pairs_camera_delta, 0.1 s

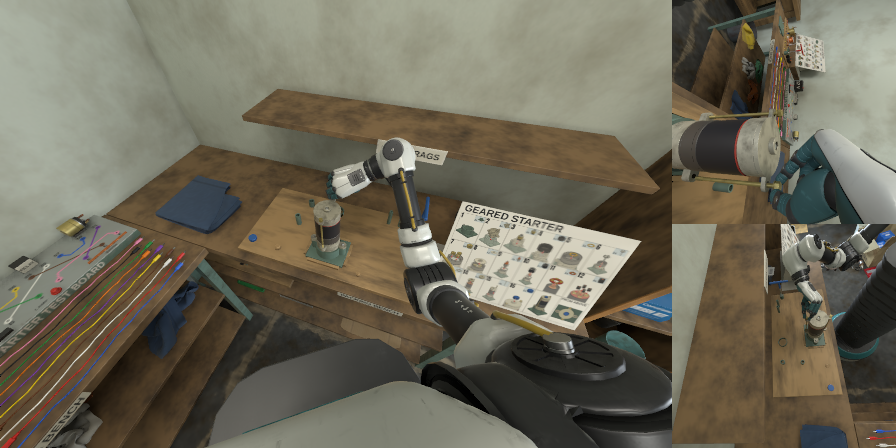R -8 -90 682, -46 11 88, -78 41 -46, 0, tips 15 35 124, 16 57 126, 6 44 67, -10 42 59, -22 41 54. Base. Head -15 50. Camera 724, 0 -64 -77

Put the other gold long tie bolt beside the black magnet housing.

position x=+0 y=+0 z=+0 rotation rx=+0.0 ry=+0.0 rz=+0.0 thumb thumb_x=+0 thumb_y=+5 thumb_z=-2 index index_x=+1 index_y=-6 index_z=-2 middle middle_x=+0 middle_y=+0 middle_z=+0 ring ring_x=+0 ring_y=+0 ring_z=-1 little little_x=+1 little_y=+0 little_z=+0 | base forward=+0 left=+0 turn_left=+0.0 | head pan=-0.1 tilt=+0.0
